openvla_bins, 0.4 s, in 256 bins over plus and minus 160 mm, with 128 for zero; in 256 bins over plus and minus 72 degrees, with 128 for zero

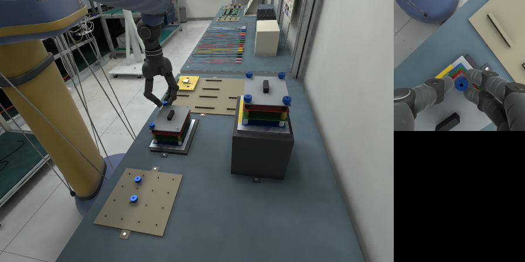R -133 -122 857, 8 78 63, 82 -40 40, 16, tips 0 -20 177, 15 19 178, -15 18 178. Base. Camera 538, -7 -78 -62

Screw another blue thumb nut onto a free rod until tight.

129 128 126 122 70 82 26 128 128 128 128 128 128 128 128 128 128 128 128
